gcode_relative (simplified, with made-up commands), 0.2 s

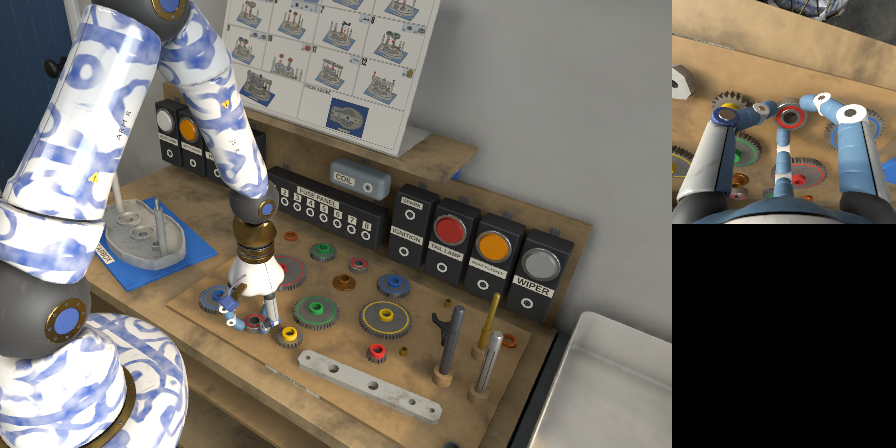R 393 -17 27, 0 0 -100, 29 96 0, 34, tips 0 -17 146, 26 14 146, -25 14 146. Base. Camera -122 -467 685, 72 43 -55, 54 -84 7

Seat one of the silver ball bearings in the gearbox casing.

G91 G1 X-0.2 Y1.5 Z12.5 A0.0 B0.0 C0.0 S19.6
M100 (middle) 0.3 1.1 -0.6
